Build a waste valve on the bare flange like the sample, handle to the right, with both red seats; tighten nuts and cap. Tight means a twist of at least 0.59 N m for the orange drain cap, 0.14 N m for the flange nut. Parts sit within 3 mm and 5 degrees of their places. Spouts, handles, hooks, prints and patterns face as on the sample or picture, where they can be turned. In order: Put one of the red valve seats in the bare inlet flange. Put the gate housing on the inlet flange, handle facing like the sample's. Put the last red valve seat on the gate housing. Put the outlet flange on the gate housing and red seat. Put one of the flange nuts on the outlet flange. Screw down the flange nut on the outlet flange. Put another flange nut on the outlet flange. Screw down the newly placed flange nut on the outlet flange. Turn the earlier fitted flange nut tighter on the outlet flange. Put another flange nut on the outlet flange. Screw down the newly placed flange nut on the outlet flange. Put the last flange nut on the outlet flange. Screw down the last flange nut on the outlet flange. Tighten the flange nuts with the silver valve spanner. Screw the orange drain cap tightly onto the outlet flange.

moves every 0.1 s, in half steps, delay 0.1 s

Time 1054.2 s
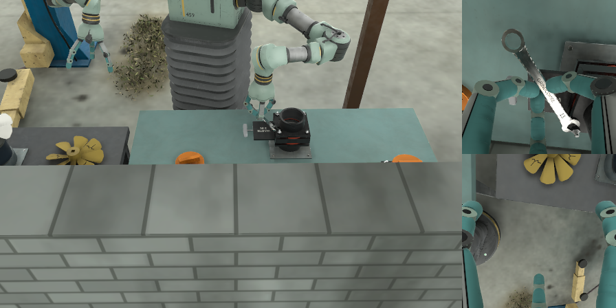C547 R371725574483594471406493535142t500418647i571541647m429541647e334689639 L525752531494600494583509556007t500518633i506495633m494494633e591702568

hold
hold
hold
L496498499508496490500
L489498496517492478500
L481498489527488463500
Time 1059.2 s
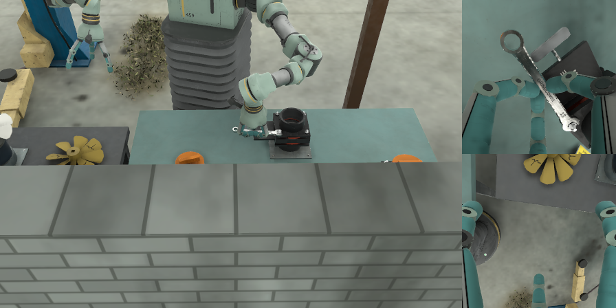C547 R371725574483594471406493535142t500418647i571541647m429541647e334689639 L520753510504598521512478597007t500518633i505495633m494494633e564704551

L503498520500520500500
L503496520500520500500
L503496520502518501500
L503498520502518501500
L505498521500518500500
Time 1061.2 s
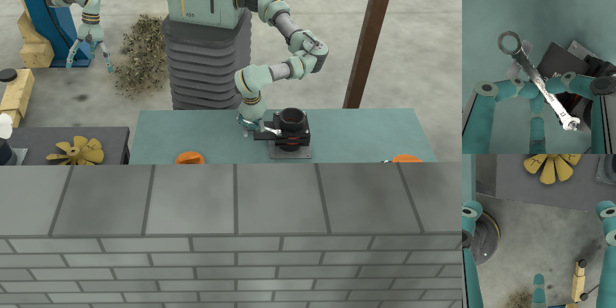C547 R371725574483594471406493535142t500418647i571541647m429541647e334689639 L522753518511598518547479586007t500517633i505494633m494493633e569702553

L497498490500480500500
L495498492
L491498495
L487496501m507506495
L482496504
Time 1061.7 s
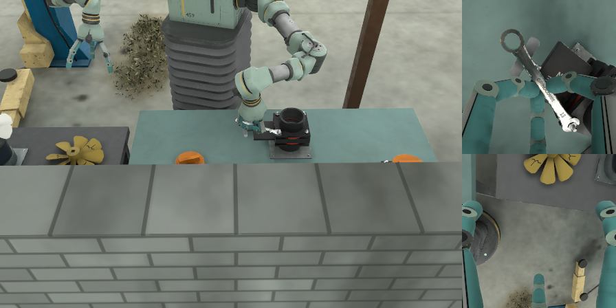C547 R371725574483594471406493535142t500418647i571541647m429541647e334689639 L521753517510598519539479589007t500518633i506495633m494494633e568703552

L476494506t500493496i493506494
L475494505
L481494506
hold
hold
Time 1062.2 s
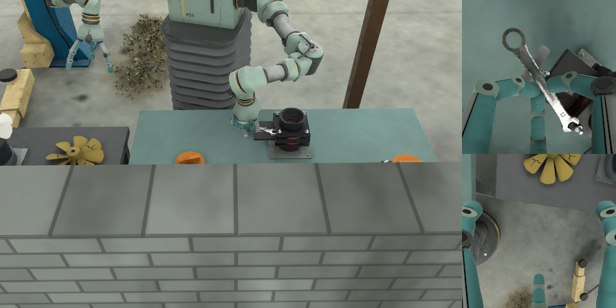C547 R371725574483594471406493535142t500418647i571541647m429541647e334689639 L516752517510598519539479590006t500519634i506496633m494495633e565703551

hold
hold
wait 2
L502498501500498500500
hold
hold
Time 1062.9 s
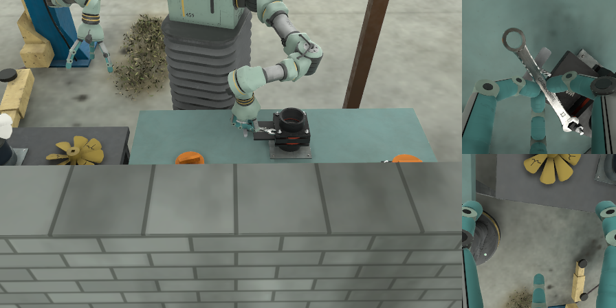C547 R371725574483594471406493535142t500418647i571541647m429541647e334689639 L516752517510598519539479590006t500519634i506496633m495495633e565703551

hold
L501478503
L502458507500498500500
L499452532508488496500
L496460563517478495500e503474497
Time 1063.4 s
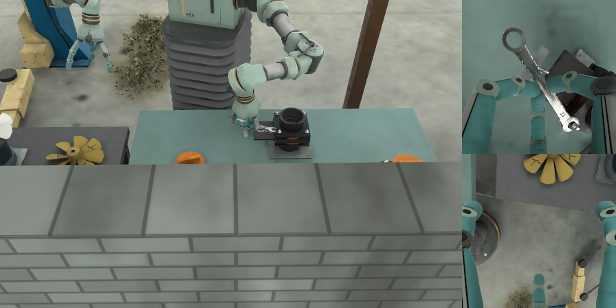C547 R371725574483594471406493535142t500418647i571541647m429541647e334689639 L516749517509598519538479590006t500519634i506496633m495495633e565702550

L491482586524468492500
L492502591527466491500
L495524571522474491500
L497534542513484494500
L499528519
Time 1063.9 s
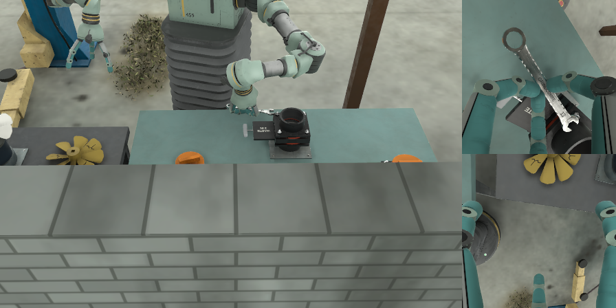C547 R371725574483594471406493535142t500418647i571541647m429541647e334689639 L514748533509593536518463591006t500519634i506496633m495495633e567702551

hold
hold
hold
hold
L503498493500490500500
L504500482499480502500
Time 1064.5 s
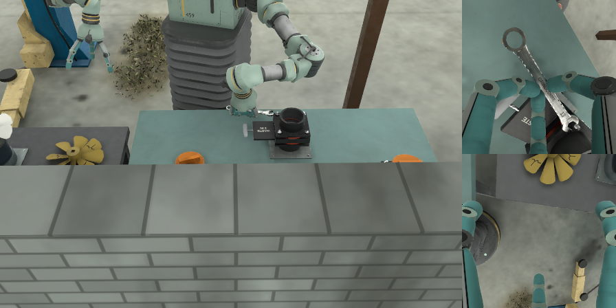C547 R371725574483594471406493535142t500418647i571541647m429541647e334689639 L514751535509592537516462591006t500519634i506496633m495495633e567707552

L506504472497468501500
L508504467497462501500
L509504469498464499500
L507502475498470499500
L503500486498482499500
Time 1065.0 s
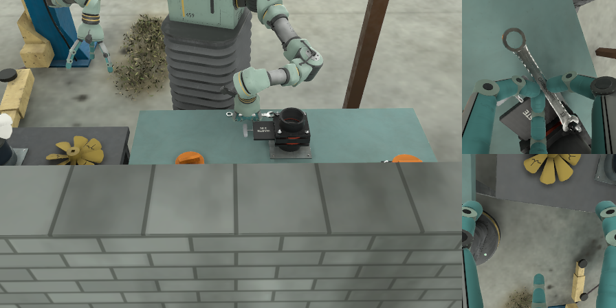C547 R371725574483594471406493535142t500418647i571541647m429541647e334689639 L515752529501593537497463593006t500519634i506496633m495495633e566712553

L501500496
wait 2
L501496503500500500500
hold
L503496499500498500500
L505498493500492500500
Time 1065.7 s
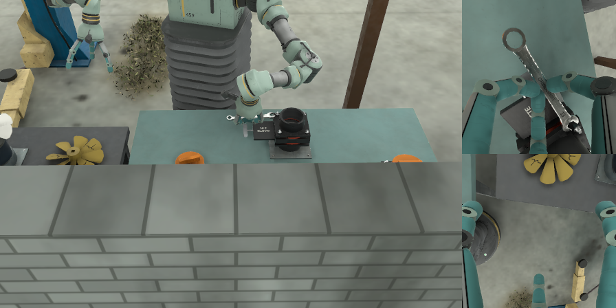C547 R371725574483594471406493535142t500418647i571541647m429541647e334689639 L515752527498593537489463592006t500519634i506496633m495495633e566714554

L508496490500490500500
L507498492500490500500
hold
hold
hold
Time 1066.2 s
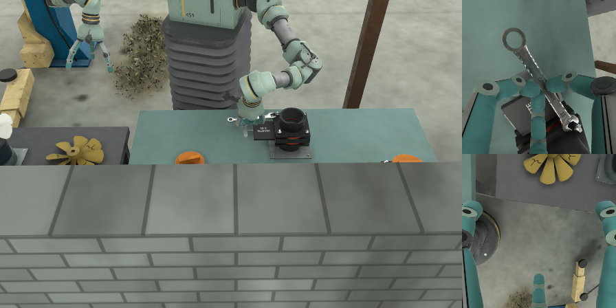C547 R371725574483594471406493535142t500418647i571541647m429541647e334689639 L516752525496593537484463592006t500519634i506496633m495495633e566714554

L500496504500502500500
L493494512498512499500
L488492527498526499500
L485494546497544501500e500480494
L490496560498560499500e507468494
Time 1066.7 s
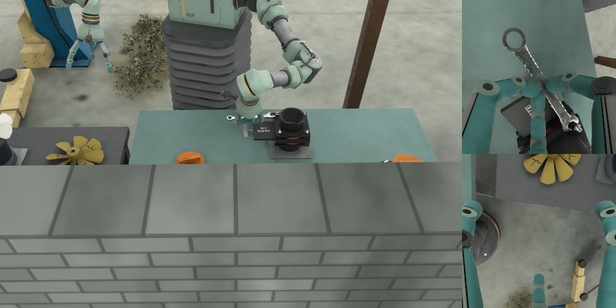C547 R371725574483594471406493535142t500418647i571541647m429541647e334689639 L515752527499593536492464593006t500519634i506496633m495495633e565714554

L498496570500570500500e514462497
L504496574500574500500e516458497
L513496573502572501500e519462501
L517496568502568501500e516470502
L520494556502556501500e513472500
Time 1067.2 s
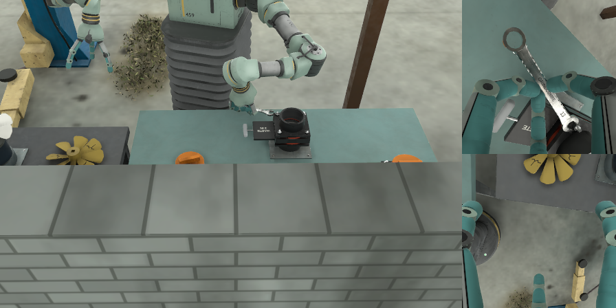C547 R371725574483594471406493535142t500418647i571541647m429541647e334689639 L515752541517594531538465585006t500519634i506496633m495495633e568706553

L516490542500544500500e508482501
L510490525500526500500e503488499
Le501490498
L502496505
hold
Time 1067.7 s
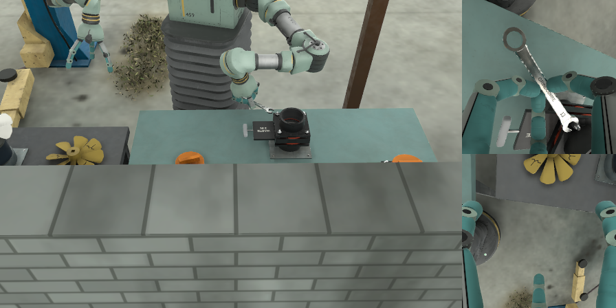C547 R371725574483594471406493535142t500418647i571541647m429541647e334689639 L518751548524594526558465573006t500519634i506496633m495496633e571703554

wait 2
L503498499
L503502497503496499500
L507506494503494499500
L507508492503492497500
L507506492503494497500
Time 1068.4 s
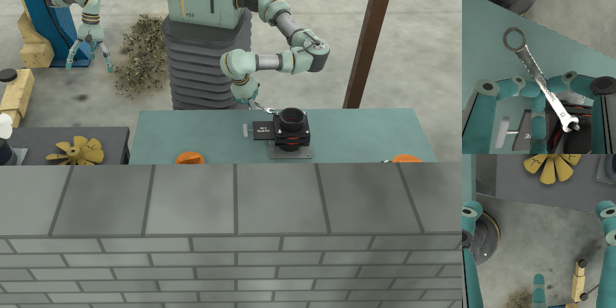C547 R371725574483594471406493535142t500418647i571541647m429541647e334689639 L518751547524593528557463574006t500519634i506496633m495496633e571702554

L509504493
L510502495
L514500497500498500500
L514500497
L515500495
